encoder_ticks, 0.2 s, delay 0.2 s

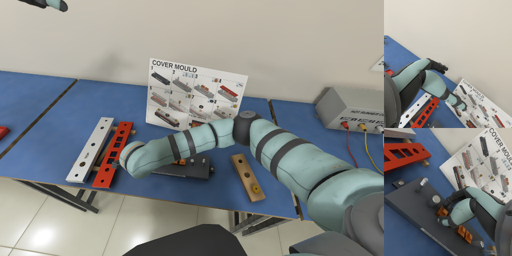R joints 71 19 -80 100 76 -129 161, 441 13 48, 3 -1 -100, 92 -38 3, 27, tips 12 19 104, 20 58 105, 6 58 105. L joints 107 78 -54 127 98 -87 163, 460 99 511, 41 -75 -52, -86 -51 7, 81, tips 13 10 103, 18 -89 104, 3 -89 105. Torso joints 258. Base. Head -16 45. Camera 128 -21 579, 60 -19 -78, -27 -96 3
2851,2262,1141,3182,2916,576,3883,27,12,19,104,20,58,105,6,58,105,3266,2932,1430,3493,3167,1063,3897,81,13,10,103,18,-89,104,3,-89,105,258,0,0,2048,1868,2557

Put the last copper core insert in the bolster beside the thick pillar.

2857,2264,1144,3192,2933,555,3903,27,12,20,104,20,59,105,6,58,105,3266,2932,1430,3493,3166,1063,3897,81,13,10,103,18,-89,104,3,-89,105,258,0,0,2048,1868,2557
